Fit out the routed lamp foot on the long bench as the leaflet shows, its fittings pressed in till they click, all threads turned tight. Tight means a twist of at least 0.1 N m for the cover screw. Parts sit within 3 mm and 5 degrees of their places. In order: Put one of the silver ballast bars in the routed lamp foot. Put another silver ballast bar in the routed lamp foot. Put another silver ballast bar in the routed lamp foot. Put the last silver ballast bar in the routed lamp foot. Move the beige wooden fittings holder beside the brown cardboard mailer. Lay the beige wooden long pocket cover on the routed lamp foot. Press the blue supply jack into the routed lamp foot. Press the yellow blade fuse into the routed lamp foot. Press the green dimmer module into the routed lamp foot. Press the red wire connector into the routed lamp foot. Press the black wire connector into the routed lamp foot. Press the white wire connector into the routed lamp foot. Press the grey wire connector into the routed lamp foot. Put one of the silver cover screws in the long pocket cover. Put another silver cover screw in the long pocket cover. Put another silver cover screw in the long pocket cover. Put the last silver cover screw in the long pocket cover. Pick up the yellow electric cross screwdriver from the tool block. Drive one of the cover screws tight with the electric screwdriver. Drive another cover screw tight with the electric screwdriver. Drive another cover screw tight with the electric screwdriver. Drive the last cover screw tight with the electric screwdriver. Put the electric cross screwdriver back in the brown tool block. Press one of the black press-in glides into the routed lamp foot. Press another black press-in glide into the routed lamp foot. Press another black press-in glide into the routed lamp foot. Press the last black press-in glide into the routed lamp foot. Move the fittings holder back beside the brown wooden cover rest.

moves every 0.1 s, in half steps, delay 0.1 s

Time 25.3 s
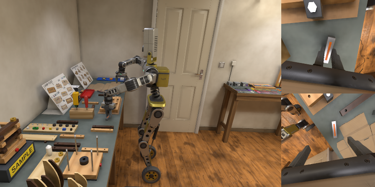C521 R453650718500600500405500532110e494589777 L440682578500600500596500471020e489593536

L500496500
L500476500
L500450500
L501430502
L501418506500498500500
L504424530500494500500e503468501
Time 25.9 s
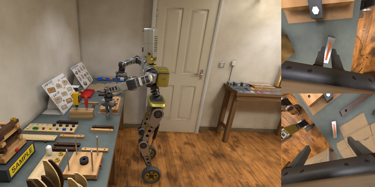C521 R453650718500600500405500532110e494589777 L441671578500600500596500471020e492589534

L508438556500490500500e484472512
L514456576500486500500e468476524
L514470585500486500500
L515480589500486500500
L515482594500486500500
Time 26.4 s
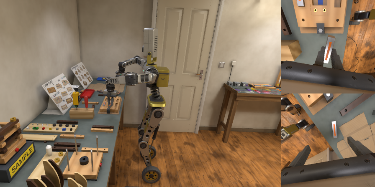C521 R453650718500600500405500532110e494590777 L443658593500600500598500480020e487583539

L517486593502486499500
L516488591502486499500e448484557
L516492591500486500500e448484565
L515496589500486500500e450492568
L513512579500486500500e458502561
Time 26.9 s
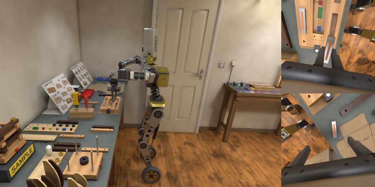C521 R453650718500600500405500532110e494589777 L447655618500600500600500493020e472580553

L510528562501488502500e465514554
L506548534e478524532
L502560511e488528515
L500554500
L500536500
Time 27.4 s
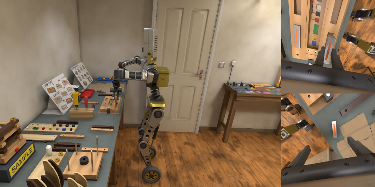C521 R453650718500600500405500532110e494590777 L449665631500600500600500501020e464584565

L500516500
hold
hold
L500504500506500499500
L500510500512500500500
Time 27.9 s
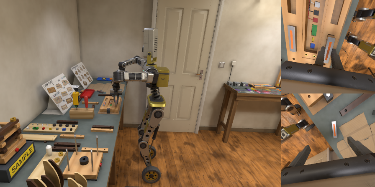C521 R453650718500600500405500532110e494590777 L449670631500600500600500501020e463587566

L500512500
L502510499
L501506497
L499506494
L500508496494500499500
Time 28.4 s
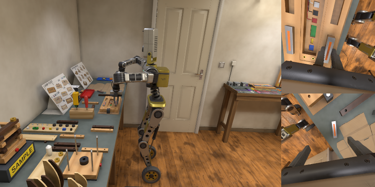C521 R453650718500600500405500532110e494590777 L449673631500600505600500501020e464590563

L500512500488500500500
L500516500488500500500
L500520500
L500520500
L500522500
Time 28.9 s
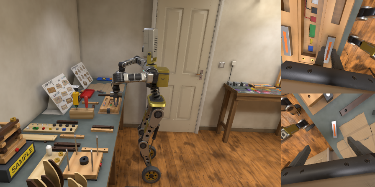C521 R453650718500600500405500532110e494590777 L449676631500600499600500501020e462591567

L502524499
hold
hold
R488522503500502500476 L502510499
R477548505500506500460 L502502499499500498510
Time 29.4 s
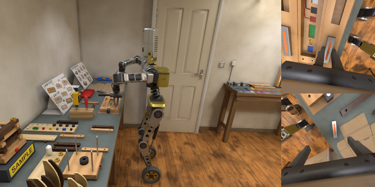C521 R453652718500600500405500533092e494590777 L449676631500600499600500501020e462591567

R469572507500508500470 L500500500
R466584506500510500468 L500496500500500500500
R474576507500508500500 L500476500
R482556504500506500500 L500452500e504466495
R492530502 L500432500
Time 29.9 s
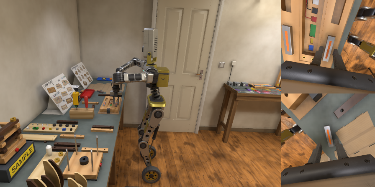C521 R445671720501600500408501539038e488595774 L449671631500600499600500501030e463588566

L502420496500504500500
L508416483500524500500
L518414468500544500500
L527420456500554500500
L530426446499556498500
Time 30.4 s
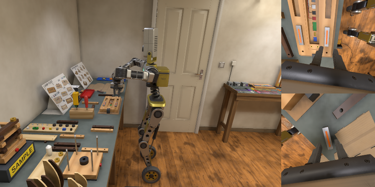C521 R445672720500600500408500540038e488595774 L452651626499600500598500479030e468579560

L533430442499556498500e556472442
L533430440500556500500e563476442
L535432439500556500500e568484442
L535432439499556498500
L534434437499556498500
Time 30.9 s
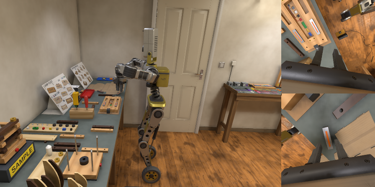C521 R445672720500600500408500540038e488596774 L461632610499600500574501433030e484572544

L534434437497556499500
L534434437497556499500
L535432439499556498500
L535432439500556500500
L533434440500554500500
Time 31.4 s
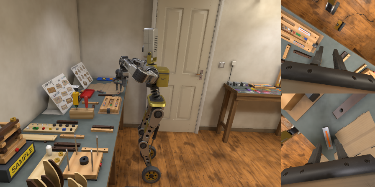C521 R445672720500600500408500540038e488596774 L472612592498600500526500403030e506575530

L526448451499544498500
L519462465499530498500
L507480481499516498500
hold
L500500500
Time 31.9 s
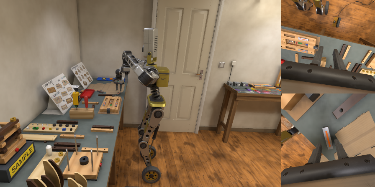C521 R445672720500600500408500540038e488596774 L476603584499600500501500400030e512577528

L500500500
R500504500
R499522498
R499540498
R500542500
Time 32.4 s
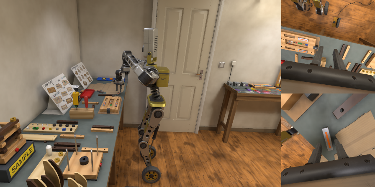C521 R445675720500600500408500540038e488596774 L476603584499600500501500400030e512577528

R501532502
R500518500
R499510498
hold
hold
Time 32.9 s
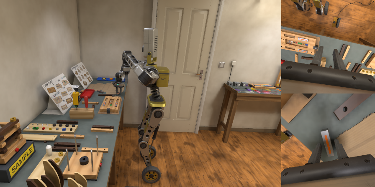C521 R445682720500600500408500540038e486599773 L476603584499600500502500400030e512577528

R500500500500500500472
hold
hold
hold
R500496500
R500476500e506486506
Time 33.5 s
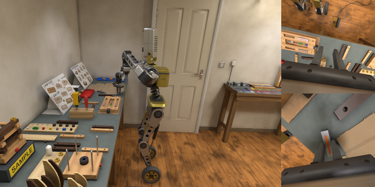C521 R445681720501600500408500540019e486599773 L476603584499600500501500400030e512577528

R500452500e510476508
R500430500
R498420497
R489426471500494500500
R478440445500486500500
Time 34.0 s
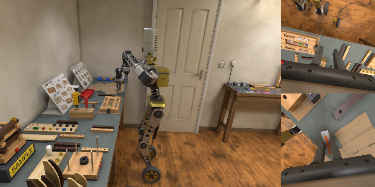C521 R445666719500600500408500540019e488594774 L476603584499600500501500400030e512577528

R468456426500482500500
R465470416500484500500
R465482411500484500500e429484438
R465486411500484500500 Le504496500
R463484413499484503500e439494432
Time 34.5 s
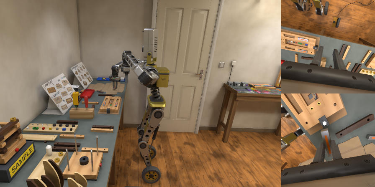C521 R435657696501600501403501523019e469589758 L476603584500600500502500400030e512577528

R463486413499484503500e446500427
R466492413500484500500e449500421
R463490413500482500500
R462490411498482501500
R467502415498484501500
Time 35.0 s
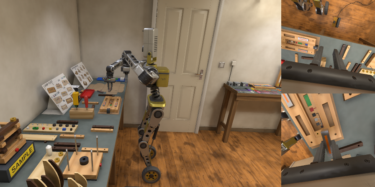C521 R426654674500600500400500509019e457589741 L476603584499600500502500400030e512576528

R471514426498486501500
R476530442500488500500
R486550469500492500500
R495562491
R501554502
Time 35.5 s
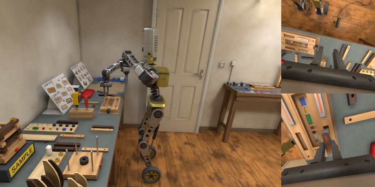C521 R420664659501600500400501499019e451595723 L476603584499600500501500400030e512576528

R501536502
R500518500
hold
hold
hold
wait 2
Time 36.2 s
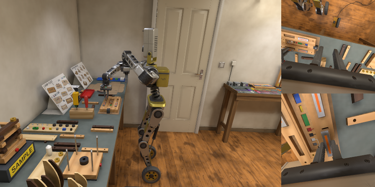C521 R420670659500600500400500499019e451598722 L476603584499600500502500400030e512576528

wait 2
R502502499494500501500
R501508497488500500500
R501512497491500501500
R500512500496500500500
R500508504
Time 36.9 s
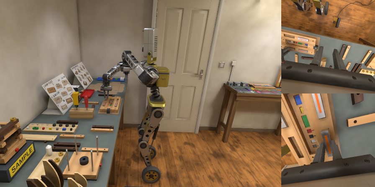C521 R421672659500600494400500499019e452600725 L476603584499600500502500400030e512576528

R500506507502500499500
R502508503507500500500
R502512499512500500500
R500516500510500501500
R500520500
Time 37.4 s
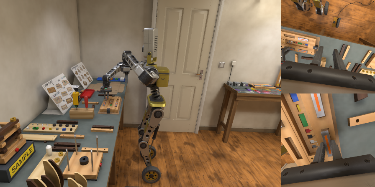C521 R421675659500600500400500499019e452601722 L476603583499600500502500400030e512576528

R500520500
R502522499
R502524499
hold
R500524500499500498500
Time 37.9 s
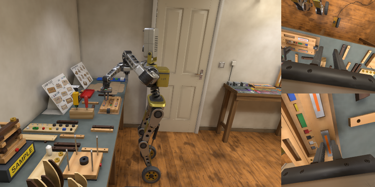C521 R421676659499600500400499499019e452602721 L477603584499600500501500400030e512576528

hold
hold
R503510501
R503502501499500498510
R502500499
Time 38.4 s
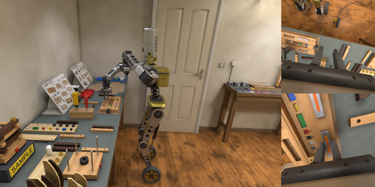C521 R421676659500600500400500499028e451602722 L476603583499600500502500400030e512577528

R500498500
R500498500500500500500
R500494500
R500474500
R498450504500498500500
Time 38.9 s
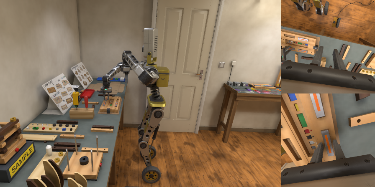C521 R421674659500600500400500499029e451600722 L476603584499600500502500400030e512576528

R487444532500484500503
R474452561500470500506
R464472583500466500500
R464488590500464500500
R461498594500464500500
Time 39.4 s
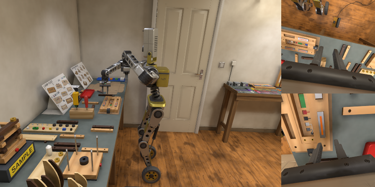C521 R415664673500600500402500478035e453595731 L476603584499600500501500400030e512576528

R460502592500464500500
R460504592502464499500e515494536
R460504592502464499503
R460502592500464500500
R461504594500462500500
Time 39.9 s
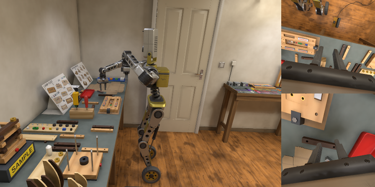C521 R403664701500600500417500444038e459595744 L476603584499600500502500400030e512577528

R461506594500462500500
R460508592500464500500
R461514590500464500500
R464522587501464502500
R472528566501470502500
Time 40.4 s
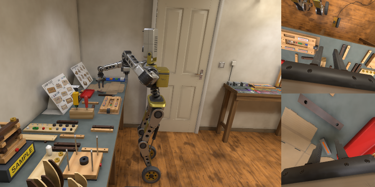C521 R393668725500600499440500420038e460598746 L476603584499600500501500400030e512577528

R484530538501478502500
R492520514
R498508504
hold
hold
R496522505500498500500
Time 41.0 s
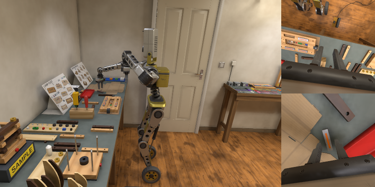C521 R390672731500600500448500414038e459601745 L476603584499600500502500400030e512577528

R494542509
R494544506
R497532502
R500520500
R500510500
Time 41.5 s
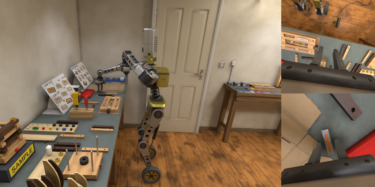C521 R389681732500600500449500414038e458606741 L476603584499600500502500400030e512577528

hold
R500502500
R500500500502500499471
R500500500
hold
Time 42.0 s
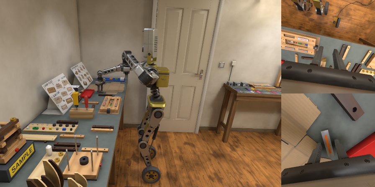C521 R389681732500600500449500414038e458607740 L476603584499600500501500400030e512577528

hold
hold
hold
R500496500
R500478500
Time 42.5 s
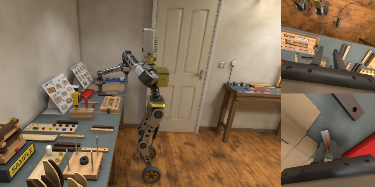C521 R389681732500600501449500414019e458607740 L476603584499600500501500400030e512577528

R500452500
R500428500498500501500
R504416495
R521424473500512500500
R541440449500526500500
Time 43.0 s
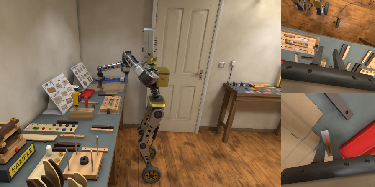C521 R391664730500600500446500416019e460597747 L476603584499600500502500400030e512577528

R557460432500530500500
R563474424499532498500e516476526
R566484420499532498500e511480514
R566488420499532498500e508484509
R566490420500530500500
